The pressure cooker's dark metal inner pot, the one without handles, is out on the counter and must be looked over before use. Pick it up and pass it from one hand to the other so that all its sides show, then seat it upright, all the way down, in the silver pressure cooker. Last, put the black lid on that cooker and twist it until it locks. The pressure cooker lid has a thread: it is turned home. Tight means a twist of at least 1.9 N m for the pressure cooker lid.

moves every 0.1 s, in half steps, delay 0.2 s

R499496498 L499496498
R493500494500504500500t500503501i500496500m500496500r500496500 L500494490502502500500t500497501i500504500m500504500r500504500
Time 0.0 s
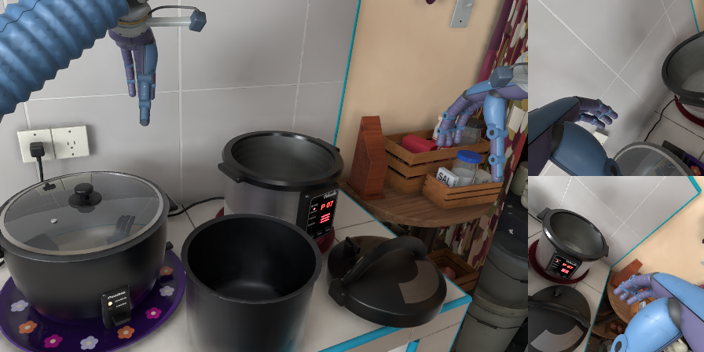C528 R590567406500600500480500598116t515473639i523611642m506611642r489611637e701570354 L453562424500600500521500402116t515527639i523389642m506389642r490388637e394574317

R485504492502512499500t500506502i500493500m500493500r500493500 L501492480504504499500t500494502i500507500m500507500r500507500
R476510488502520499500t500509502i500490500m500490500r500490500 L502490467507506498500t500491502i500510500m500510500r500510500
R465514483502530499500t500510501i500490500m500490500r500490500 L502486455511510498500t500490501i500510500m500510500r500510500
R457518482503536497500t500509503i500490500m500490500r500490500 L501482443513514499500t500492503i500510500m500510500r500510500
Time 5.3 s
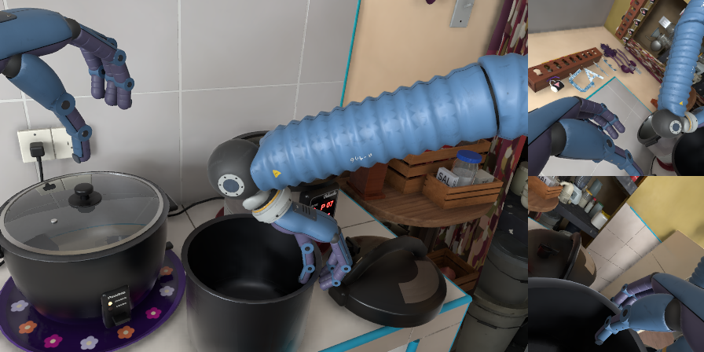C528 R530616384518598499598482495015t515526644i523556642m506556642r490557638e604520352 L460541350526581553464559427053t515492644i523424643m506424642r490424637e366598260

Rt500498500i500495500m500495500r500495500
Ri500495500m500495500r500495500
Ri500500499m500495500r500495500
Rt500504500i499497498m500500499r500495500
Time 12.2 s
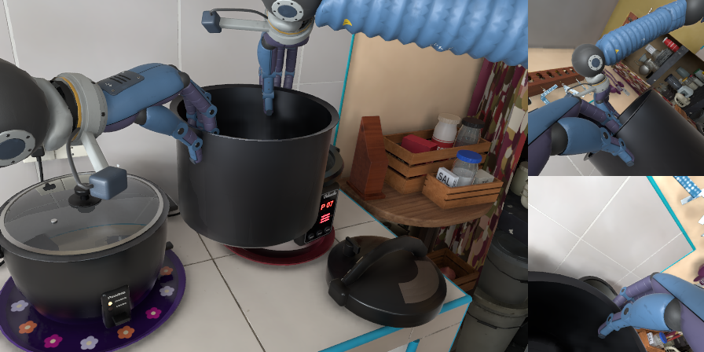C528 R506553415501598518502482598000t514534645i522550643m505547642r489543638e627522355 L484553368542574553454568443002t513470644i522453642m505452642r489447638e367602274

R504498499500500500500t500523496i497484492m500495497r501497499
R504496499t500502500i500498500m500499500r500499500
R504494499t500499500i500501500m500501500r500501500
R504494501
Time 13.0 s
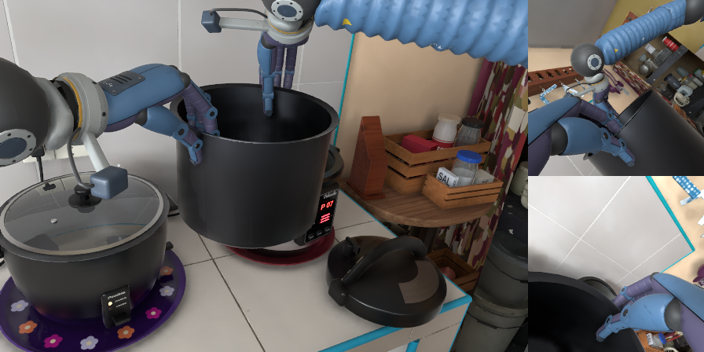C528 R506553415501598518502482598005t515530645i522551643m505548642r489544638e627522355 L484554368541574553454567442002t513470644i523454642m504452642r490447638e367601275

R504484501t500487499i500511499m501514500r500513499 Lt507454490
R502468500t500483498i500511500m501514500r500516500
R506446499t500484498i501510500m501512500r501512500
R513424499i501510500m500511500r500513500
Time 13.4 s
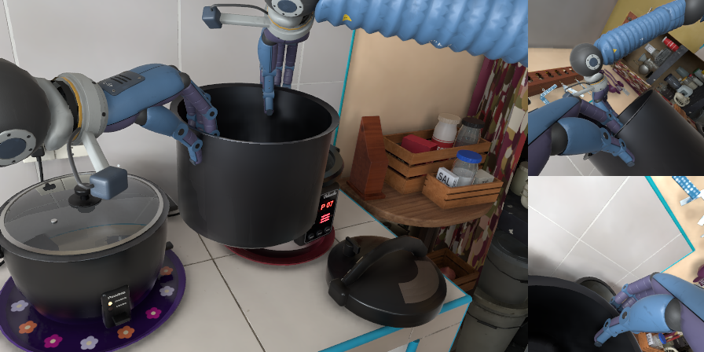C528 R506552416501598518502482598023t514522645i522560642m505558642r489555637e626522355 L484554368541574553454567443002t514471644i523454642m504452642r490447638e367602274

R533426500500496500500t500492499i500510500m500511500r500514500 L506494501503498497500
R569454502500492500500t501493499i500509500m500510500r500513500e549502493 L513494515503496497500
R600480505500488498500t501496499i500506500m500506500e583512497 L523494534504492499500
R612492506500488498500t500499500e597522500 L533494551504486499500
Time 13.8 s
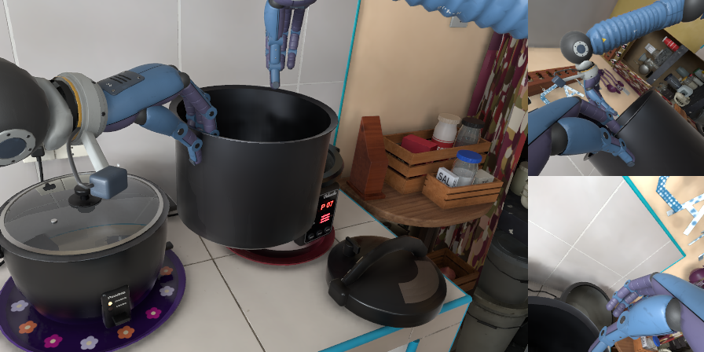C528 R509538416501598518501482598053t514506644i523574642m506574642r489573637e626521352 L484554368541574553454567442002t514471644i523454642m504453642r490447638e367601275

R610498506500488500500e594526502 L539494563504484499500
R606500505500488498500e593530499 L539496571502482499500
R604502502500488498500e590538501 L538494575504480499500
R602510502500488498500e592562520 L540494575505480497500
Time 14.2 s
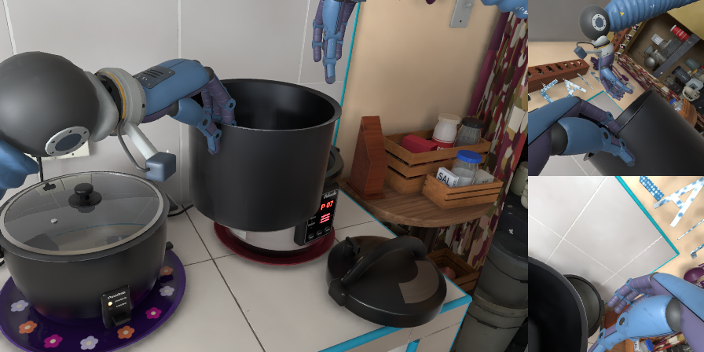C528 R531537418500598518492482598062t515502643i523580642m506580642r490581637e648524351 L489554379536574557459567438002t514471644i523454642m504453642r490448638e371597285

R598526503500486498500e591572526 L542496576505478497500
R589548505500486498500 L543496578504478499500
R574566501500486498500 L543492576504480499500
R554582498500486498500 L542494574504480499500
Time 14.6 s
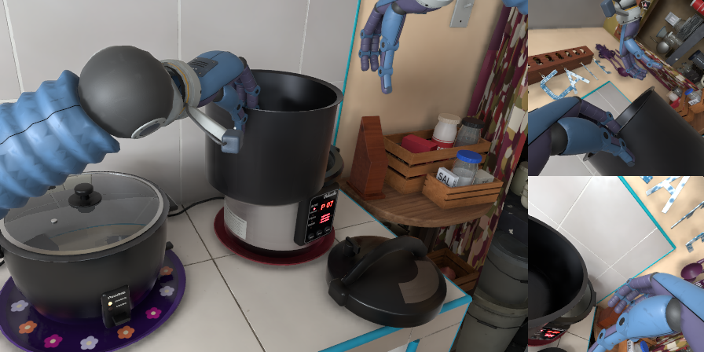C528 R552540419500598519483481597062t515502643i523580642m506580642r490581637e669536353 L497554396528574561469567433002t514471644i523454642m504453642r490448637e379590301

R535594498500488498500e557558510 L540494575506480499500e551476570
R527598498500488498500e550554508 L539494577506480499500
R523598497500488498500e545556509 L540494575506478499500t508453490i494522488m501513492
R523598497500488498500e543560510 L540496575504478501500
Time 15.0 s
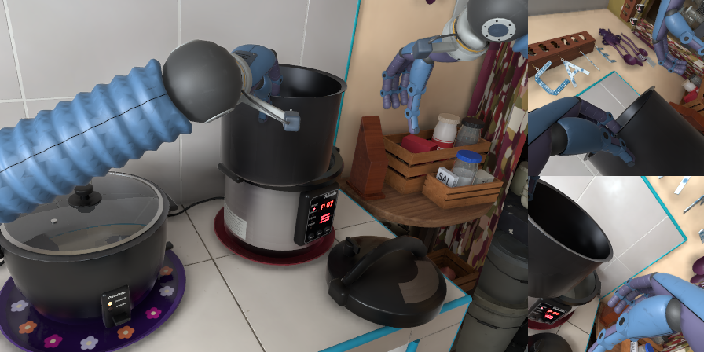C528 R565558420499598520473481594062t515502643i523580642m506580642r490581637e685549354 L506555414518574564479567429002t514471644i523454642m504453642r490448638e389584317

R525600500499488498500e541560508 L540496573504480501500
R525598500500488500500e540560505 L536494566506482499500
R521598497500488500500e540560503 L528494554506486499500
R521596497500488498500e536558503 L520492538506490499500
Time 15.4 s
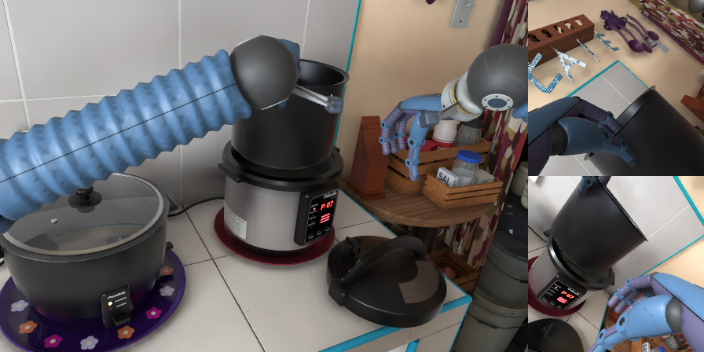C528 R570580420499598520464481591062t515502643i523580642m506580642r490581637e695561354 L514555431508575566489566426002t515471644i524454642m507453642r490448638e403578331

R519596496500488498500e533558502 L509492521504492499500
R519592498500490498500e531554499 L501492506
R517578498500490498500
R511556496
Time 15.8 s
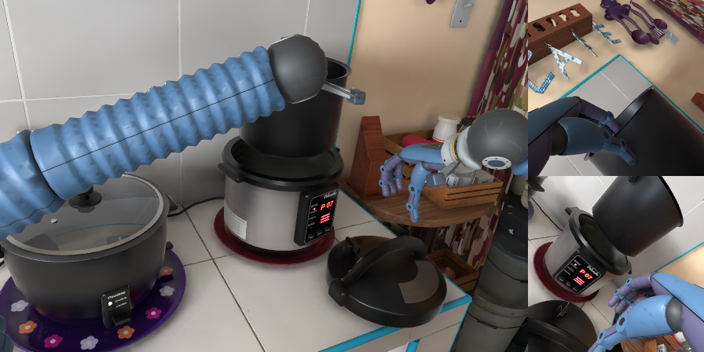C528 R575602420498598520456481588062t515502643i523580642m506580642r490581637e704573354 L518555441502574567496567426002t515471644i524454642m507453642r490448638e411576338

R507534498500496500500
hold
hold
L499494496
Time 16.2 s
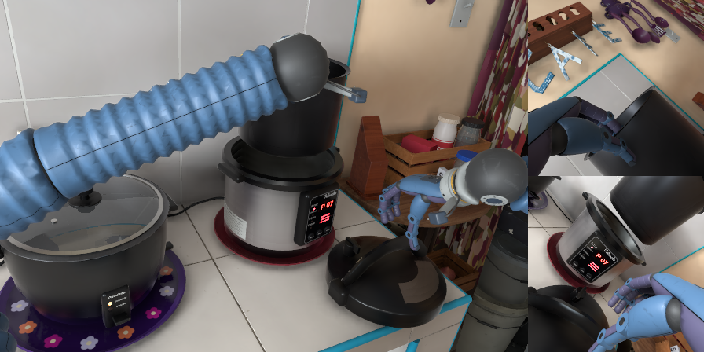C528 R578616421497598520451481585062t515502643i523580642m506580642r490581637e708581353 L518555442502574567496567426002t515471644i524454642m507453642r490448637e412576338

hold
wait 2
R497496495 L495492495
R495496497 L493490494
hold
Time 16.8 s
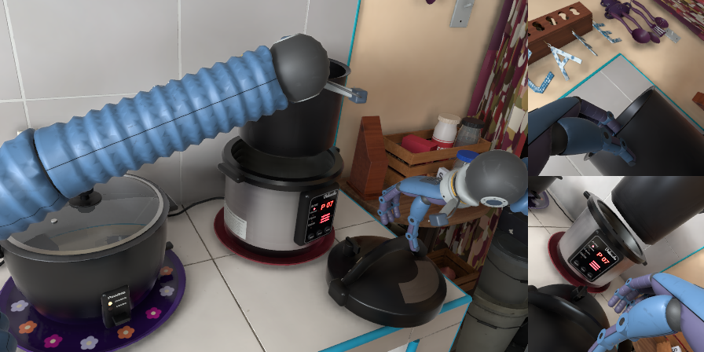C528 R578616421497598520451481585062t515502643i523580642m506580642r490581637e709581353 L519555442502574567496567426002t515471644i524454642m507453642r490448637e412576338

hold
hold
L499512494
L499534494t508453490i493521488
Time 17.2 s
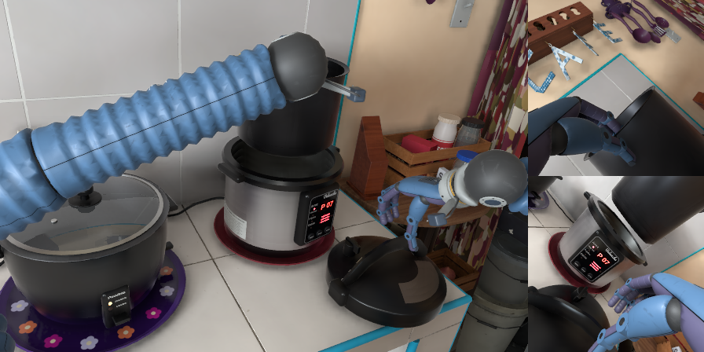C528 R577616421497598520451481585062t515502643i523580642m506580642r490581637e708581354 L518555441502574567496567426002t515471644i524454642m507453642r490448637e412576338

L499560496
L497574497e486544507
L499580498e483544504
R499494496 L499580496e486548507
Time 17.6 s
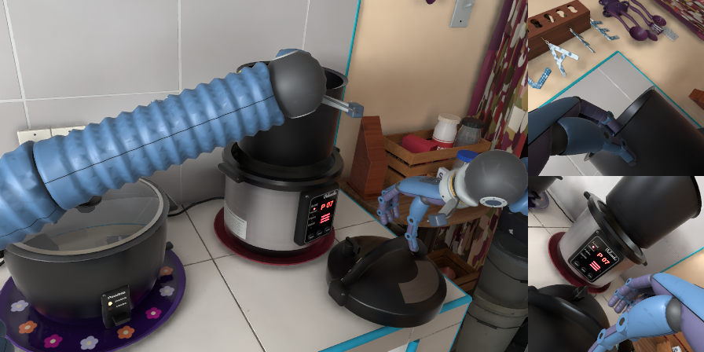C528 R578616421497598520451481585062t515502643i523580642m506580642r490581637e708581354 L518562441502574567496567426002t516471644i524454642m507453642r490448637e410580339

L499574496e486550507
L499572498502500500500e488544505
L499556498500500500500
L498540500496500499500
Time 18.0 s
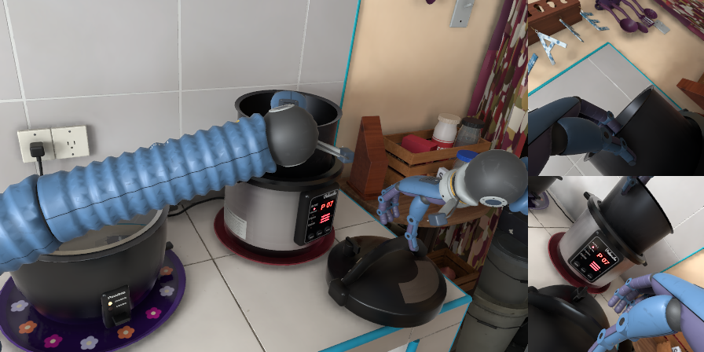C528 R578616421497598520451481585062t515502643i523580642m506580642r490581637e708581353 L518581441502574567496567426002t516471644i524454642m507453642r490448637e406589339

L498534500494500501500
L500534502492500500500
L500524502490500500500
L498510501487500501500e509494506
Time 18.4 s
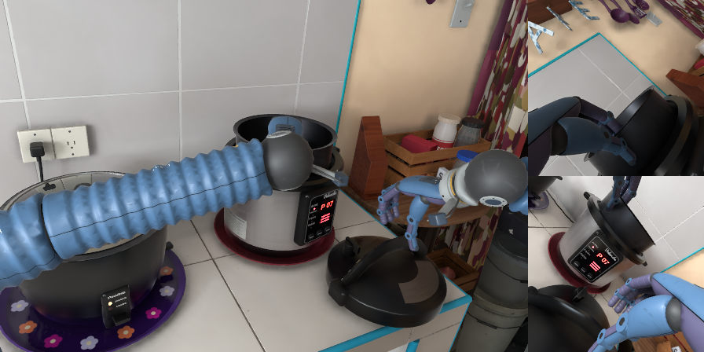C528 R578616421497598520451481585062t515502643i523580642m506580642r490581637e708581353 L518593442502578563496563423002t516471644i524454642m507453642r490448637e406594340

L498502500487500501500
L499498496490500500500
L499500496
hold
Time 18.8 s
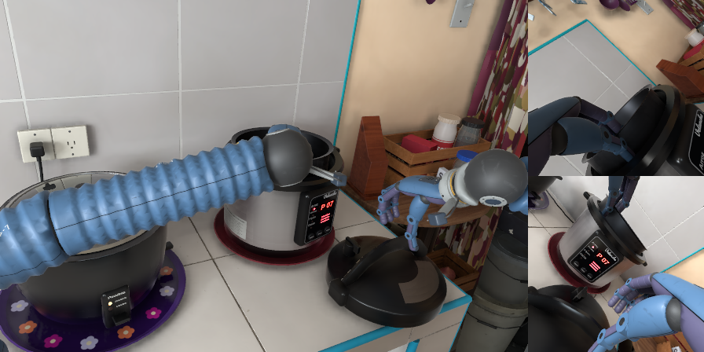C528 R577616421497598520451481585062t515502643i523580642m506580642r490581637e708581353 L518598443501584554496554416001t516470644i524454642m507453642r490449637e407593341

hold
L497492495
R499498496t500502500i500498500m500499500r500498500 Lt505466494i494517491m498510494r500503499
R499510496t500505500i500495500m500495500r500495500 L497492497t501488499i498506497m499503498r500501500
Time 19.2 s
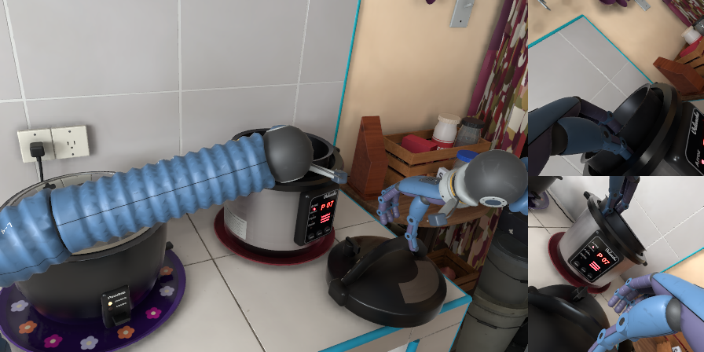C528 R578616421497598520451481585062t515502643i523580642m506580642r490581637e708581353 L518599443501586552496552415001t516469644i524454642m507453642r490449637e407593342

R497526495i500495500 L496490499t500501500i501500500m501500500r500499500
R497538495t500505501i500495500m500495500r500495500 L498490501i503500500m501500500
R499542498t500505500i500495500m500495500r500495500 L498490501t500501500i501500499m501500499r500499499
R499544498t500505500i500495500m500495500r500495500e501514506 L498490501i500499499m500499499
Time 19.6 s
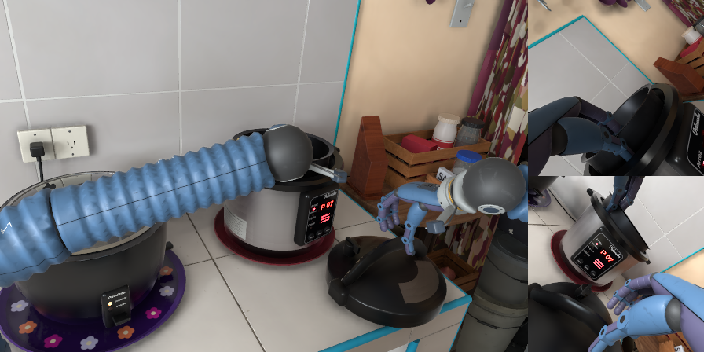C528 R577620420497598520451481585052t515508644i523575642m506575642r490576637e709582354 L518598443501585552495552415004t516472644i524453643m507452642r490448637e407593342

R499544498t500505500i500495500m500495500r500495500 L498488501t500501500i500497499m500497499r500497500
R499536498t500505500i500499500m500495500r500495500 L499480498t500504500i500491500m500491500r500493501
R499530498t500505500m500501500r499500500 L499474496t499507500i500487500m499488500r500490501
R499514498t500505500r500501500 L499472494499500498500t499510500i499487501m499488501r500489500
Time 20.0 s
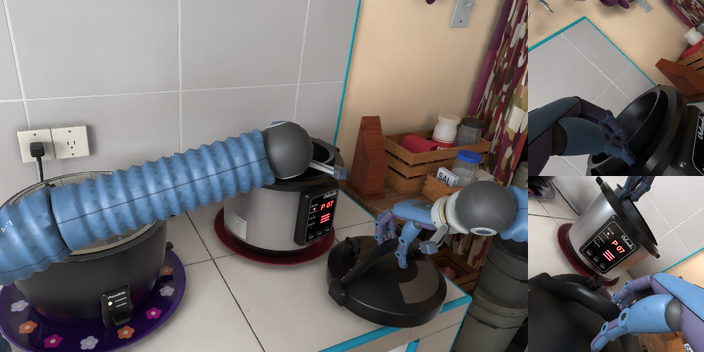C528 R577630420497598520451481585039t515515644i523569642m506569642r490571638e709586355 L518596444501585553496553415011t516476644i524450642m507450641r490446637e408593342

R499502496t500505500i500501500 L498470493497498495500t499513499i499489500m499489500r500489500
Rt500505500 L496462491495494488500i499490500m500490500r500489500e510484502
Rt500505500 L495454486494488482500t500509499i500490500m500490500r500489500
Rt500505500 L485452484491484475500t500508499i500489500m500490501r500490500
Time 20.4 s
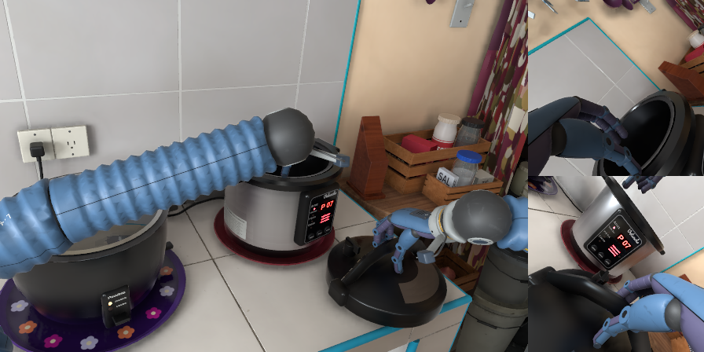C528 R578634420497598520451481585034t515522644i523570642m506571642r490570637e710588355 L518591443503586551498551414040t515489644i523434642m506434642r490431637e408591342

Rt500505500 L473460485488484472500t500510498i500489500m500489500r500490500
Rt499504500 L455474489489484471500t500510498i500489500m500489500r500490500
Rt499504499 L445488491489482471500t500511498i500490500m500489500r500489500e472520481
Rt500503499 L434498491489482471500t500510501i500490500m500490500r500489500e469520476
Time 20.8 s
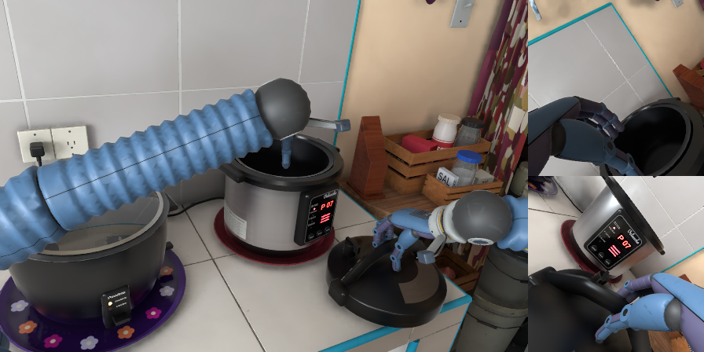C528 R578634420497598520451481585028t515528644i523570642m506571642r490570637e710588355 L515582440514588546517544412065t515500643i523420642m506420642r490418637e408588341

Rt500504499 L432498490489482471500t501506501i500490500m500490500r500489500e465524473
Rt500501500i500499500 L430502492489482471500t500513499i500489500m500490500r500490500
Rt501511499i499493498m500497499r500498500 L430504493488482472500t500513497i500489500m500489500r500490500
Rt502526497i498485496m500493498r500497499 L430504493489482471500t500513496i500490500m500489500r500490500
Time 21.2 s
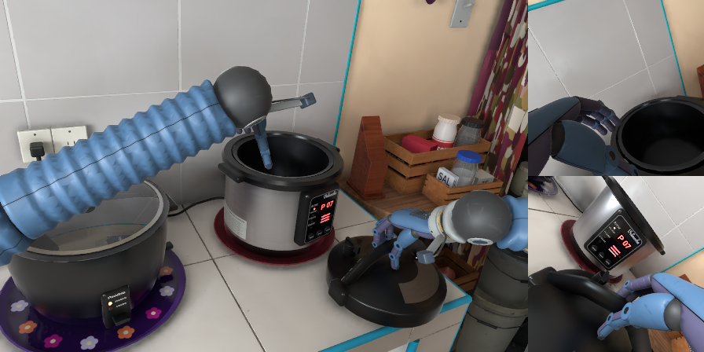C528 R577634420497598520451481585023t515532644i523570642m506571642r490570637e710588355 L502582439528587541537530412089t515511643i523406642m506406642r490403638e401592335

Rt504542491i498479493m500489497r500494499 L430504492489482471500i500493500e466530469
Rt504541489i498484494m500491497r500494499 L432504492488484472500t500503499r500498500e470524470
Rt503535487i498480493m500490497 L438502491490486475500t500499500e474522473
Ri498478492r500495499 L452500493493488480500t500498501
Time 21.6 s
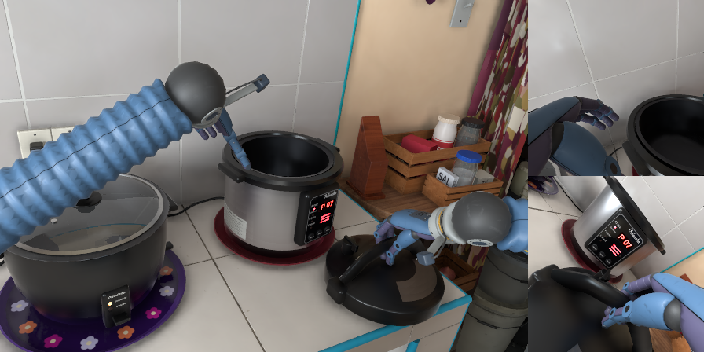C528 R578634420497598520451481585000t516550643i522560639m506562639r490566637e710588355 L488584437541583538553512416116t515525639i523394642m506394642r490392638e393599328

Ri498477492m500493499 L469500493495492486500
Rt504533487i498476492m500494499 L485502494
Ri497477492
Rt505535486m500495498r500496499 L499496498500498500500
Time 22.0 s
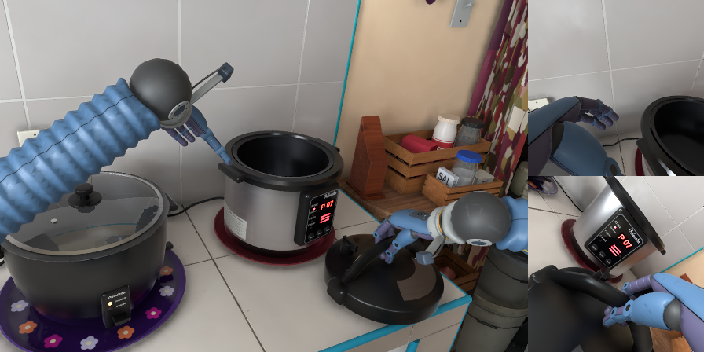C528 R577634420497598520451481585000t515550643i522560639m506557639r490563636e710588355 L479585436549579537560500420115t515524640i523394642m506394642r490392638e389602323

hold
L499496496500500500500
R499488498
R499472498
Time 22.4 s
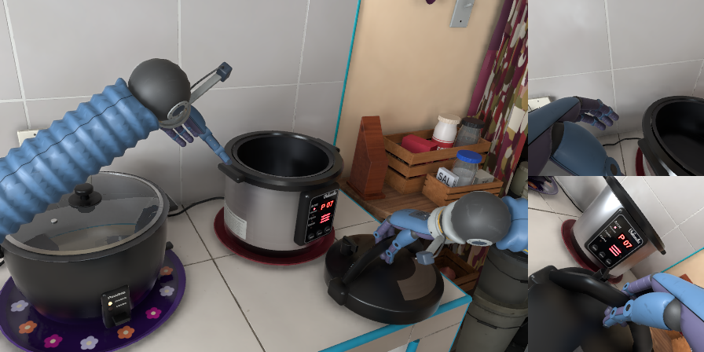C528 R577634420497598520451481585000t515549643i522560640m505556639r490563636e710588355 L479585436549579538561500421115t515523640i523394642m506394642r490392638e388603323

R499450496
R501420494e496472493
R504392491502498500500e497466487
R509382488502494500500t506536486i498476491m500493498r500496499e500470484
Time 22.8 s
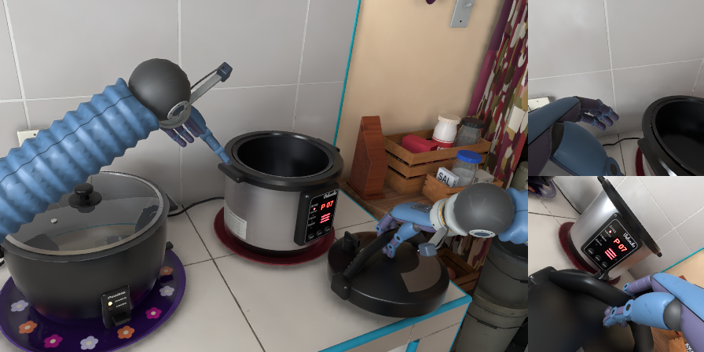C528 R578629420498598520451482585000t515550643i521559640m505556639r490562636e709587355 L479585437549579537561500421115t515523640i523394642m506394642r490392638e388603323

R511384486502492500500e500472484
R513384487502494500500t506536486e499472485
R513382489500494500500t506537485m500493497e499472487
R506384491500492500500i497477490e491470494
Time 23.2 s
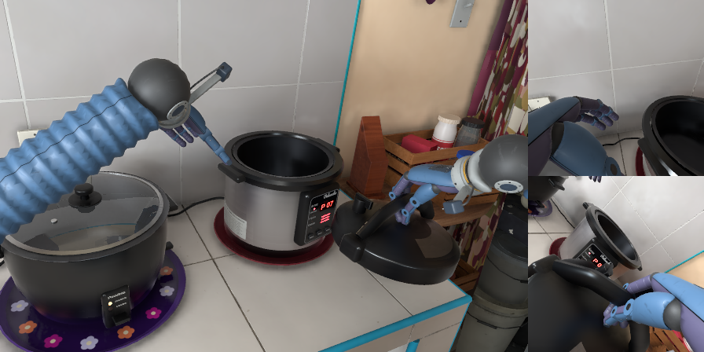C528 R580606418497598520447481583000t515551642i522557640m505556640r490561636e710580351 L479585436549579537561500421115t515523640i523394642m506394642r490392638e388603323

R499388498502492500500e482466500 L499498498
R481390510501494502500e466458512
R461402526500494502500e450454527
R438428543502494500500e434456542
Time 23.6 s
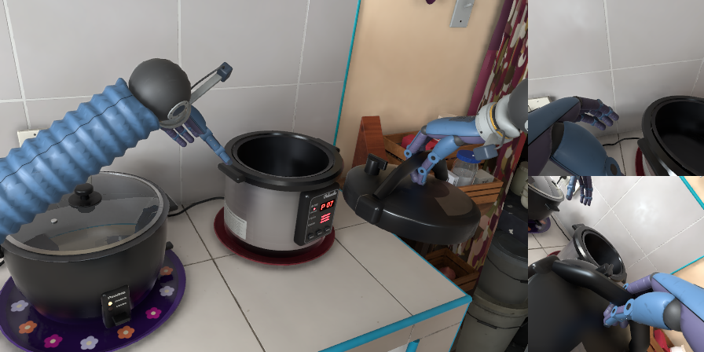C528 R581583418496598520443481580000t514550642i522557640m505556639r489561636e708573349 L479585436549579537561500421115t515523640i523394642m506394642r490392638e388603323

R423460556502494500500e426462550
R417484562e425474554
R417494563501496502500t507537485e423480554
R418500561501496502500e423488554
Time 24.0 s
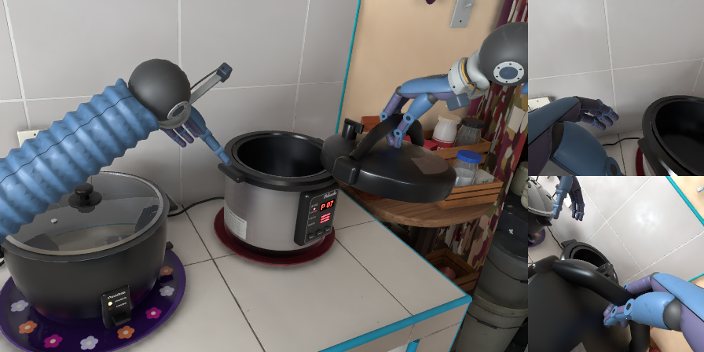C528 R567571429495598519439482577000t514551642i522557640m505556639r489561636e695563356 L479585437549579537561500421115t515523640i523394642m506394642r490392638e388603323

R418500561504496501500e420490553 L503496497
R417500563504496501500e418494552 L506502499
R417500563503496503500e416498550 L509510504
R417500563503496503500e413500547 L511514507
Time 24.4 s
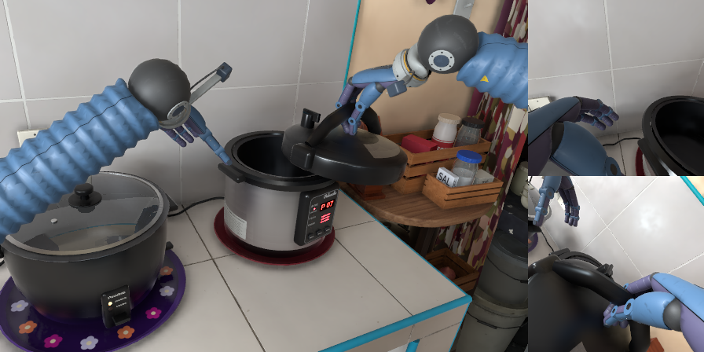C528 R549573443495598519437482575000t515550642i522557640m505555639r489561636e678559367 L479585437549579537561500421115t515523640i523394642m506394642r490392638e388603323

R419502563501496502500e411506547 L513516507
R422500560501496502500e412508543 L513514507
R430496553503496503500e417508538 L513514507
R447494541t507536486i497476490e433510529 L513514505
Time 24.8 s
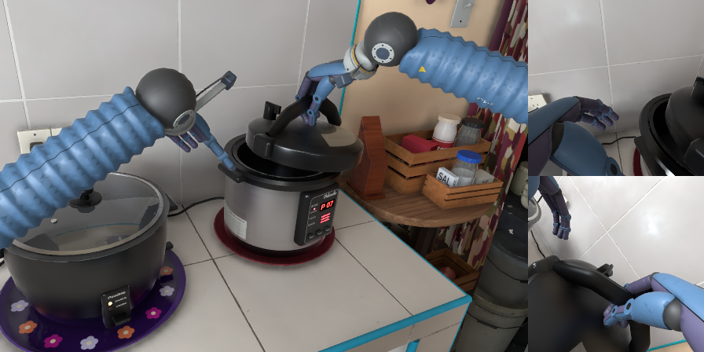C528 R531575457494598518434483573000t515550642i522557640m505555639r489561636e659558377 L481589439549579537561500421115t515523640i523394642m506394642r490392638e389604324

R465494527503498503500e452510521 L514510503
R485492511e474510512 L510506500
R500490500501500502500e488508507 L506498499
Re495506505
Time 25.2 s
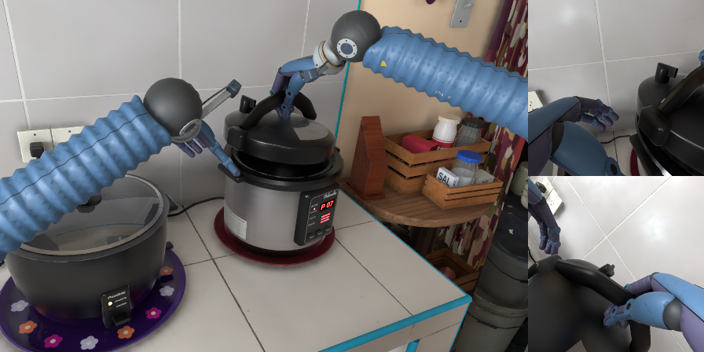C528 R519577466494598519433482572000t515550642i521558640m505555639r489560636e645559382 L483593440549579537561500421115t515523640i523394642m506394642r490392638e390605326

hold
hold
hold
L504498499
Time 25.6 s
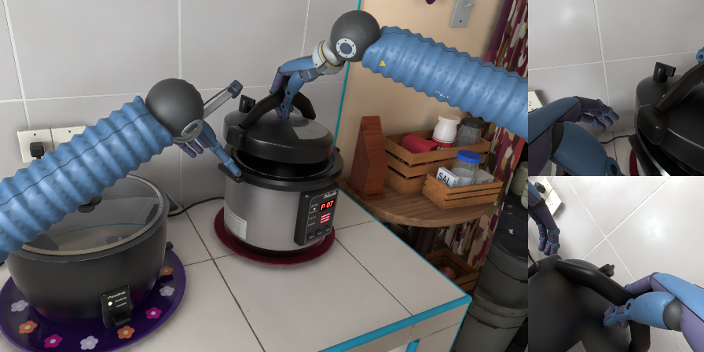C528 R520576466494598519433482572000t515550642i521558640m505555639r489560636e645559383 L484592441549579537561500421115t515523640i523394642m506394642r490392638e390606326

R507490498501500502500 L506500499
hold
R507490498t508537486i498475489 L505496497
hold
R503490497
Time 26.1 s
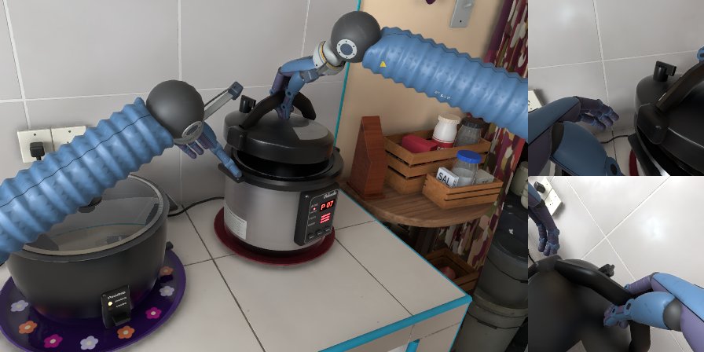C528 R520577466493598519433481572000t515550642i521558640m505555639r489560636e645559383 L484593441549579537561500421115t515523640i523394642m506394642r490392638e391606327

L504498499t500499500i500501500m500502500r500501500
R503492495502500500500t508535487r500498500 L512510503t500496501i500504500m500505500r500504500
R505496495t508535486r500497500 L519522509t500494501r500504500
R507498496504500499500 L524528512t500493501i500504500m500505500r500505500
